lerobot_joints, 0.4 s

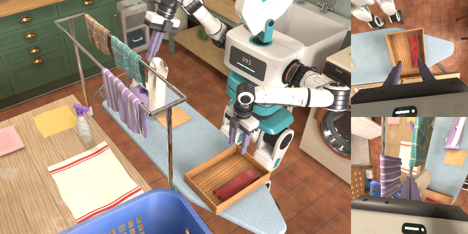R joints 140 6 -112 42 -62 97 126, 583 -124 1372, 43 -4 -90, -90 8 -43, 2. L joints 126 46 -114 100 -66 89 43, 450 240 1089, -1 -1 -100, 8 100 -1, 53. Torso joints 397. Base. Camera 1276 843 2102, -49 -58 -66, -76 65 -1
{"right_j1.pos": 140.0, "right_j2.pos": 6.4, "right_j3.pos": -112.2, "right_j4.pos": 41.6, "right_j5.pos": -61.7, "right_j6.pos": 97.4, "right_j7.pos": 126.4, "right_grip.pos": 2, "left_j1.pos": 125.6, "left_j2.pos": 46.5, "left_j3.pos": -114.4, "left_j4.pos": 100.2, "left_j5.pos": -65.6, "left_j6.pos": 88.8, "left_j7.pos": 43.3, "left_grip.pos": 42, "t1.pos": 396.8, "forward.pos": 0.0, "left.pos": 0.0, "turn_left.pos": 0.0}

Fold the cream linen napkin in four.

{"right_j1.pos": 140.0, "right_j2.pos": 6.4, "right_j3.pos": -112.2, "right_j4.pos": 41.5, "right_j5.pos": -61.7, "right_j6.pos": 97.4, "right_j7.pos": 126.4, "right_grip.pos": 4, "left_j1.pos": 125.6, "left_j2.pos": 46.5, "left_j3.pos": -114.4, "left_j4.pos": 100.2, "left_j5.pos": -65.6, "left_j6.pos": 88.8, "left_j7.pos": 43.3, "left_grip.pos": 42, "t1.pos": 396.8, "forward.pos": -0.1, "left.pos": 0.0, "turn_left.pos": 0.0}
